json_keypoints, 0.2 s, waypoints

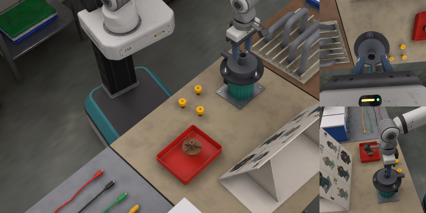R 644 171 207, 0 0 -100, 17 -99 0, 47. Camera 1514 -575 1368, -56 27 -78, 53 84 -9
{"arm": {"points": [644.5, 170.8, 326.7, 638.6, 203.9, 206.7, 650.3, 137.5, 206.8]}}

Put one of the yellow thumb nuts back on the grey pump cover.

{"arm": {"points": [621.1, 91.7, 325.8, 618.3, 123.9, 205.8, 624.0, 59.6, 205.8]}}
